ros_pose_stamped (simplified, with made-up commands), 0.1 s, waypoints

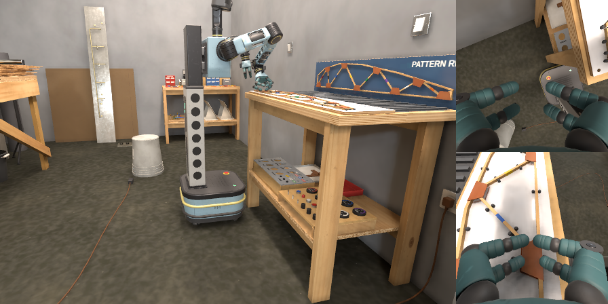R 335 -115 881, 0 -71 -71, -100 0 0, 4, tips 19 -11 107, 19 9 105, -19 18 109, -19 -18 109. L 338 242 937, 16 -6 -98, -34 -94 0, 33, tips 19 25 109, 19 -24 109, -19 -25 109, -19 25 109. Base. Camera -324 -1829 998, 23 93 -28, 97 -24 0
right_pose: {position: {x: 0.3351, y: -0.1147, z: 0.8812}, orientation: {x: 0.652, y: -0.654, z: 0.272, w: 0.270}}
right_gripper: {position: 0.0037}
right_thumb: {thumb_x: 0.0186, thumb_y: -0.0109, thumb_z: 0.1068}
right_index: {index_x: 0.0186, index_y: 0.0090, index_z: 0.1053}
right_middle: {middle_x: -0.0186, middle_y: 0.0182, middle_z: 0.1087}
right_ring: {ring_x: -0.0186, ring_y: -0.0181, ring_z: 0.1089}
left_pose: {position: {x: 0.3381, y: 0.2418, z: 0.9371}, orientation: {x: 0.981, y: -0.174, z: 0.086, w: 0.015}}
left_gripper: {position: 0.0330}
left_thumb: {thumb_x: 0.0186, thumb_y: 0.0248, thumb_z: 0.1095}
left_index: {index_x: 0.0186, index_y: -0.0244, index_z: 0.1090}
left_middle: {middle_x: -0.0186, middle_y: -0.0250, middle_z: 0.1092}
left_ring: {ring_x: -0.0186, ring_y: 0.0246, ring_z: 0.1092}
base: {forward: 0.0000, left: 0.0000, turn_left: 0.000}

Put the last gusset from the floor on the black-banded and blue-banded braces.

right_pose: {position: {x: 0.3352, y: -0.1148, z: 0.8812}, orientation: {x: 0.652, y: -0.654, z: 0.272, w: 0.269}}
right_gripper: {position: 0.0038}
right_thumb: {thumb_x: 0.0186, thumb_y: -0.0114, thumb_z: 0.1072}
right_index: {index_x: 0.0186, index_y: 0.0089, index_z: 0.1057}
right_middle: {middle_x: -0.0186, middle_y: 0.0104, middle_z: 0.1049}
right_ring: {ring_x: -0.0186, ring_y: -0.0102, ring_z: 0.1050}
left_pose: {position: {x: 0.3385, y: 0.2419, z: 0.9370}, orientation: {x: 0.981, y: -0.175, z: 0.085, w: 0.014}}
left_gripper: {position: 0.0333}
left_thumb: {thumb_x: 0.0186, thumb_y: 0.0241, thumb_z: 0.1092}
left_index: {index_x: 0.0186, index_y: -0.0244, index_z: 0.1092}
left_middle: {middle_x: -0.0186, middle_y: -0.0248, middle_z: 0.1091}
left_ring: {ring_x: -0.0186, ring_y: 0.0246, ring_z: 0.1094}
base: {forward: 0.0010, left: 0.0004, turn_left: 0.000}
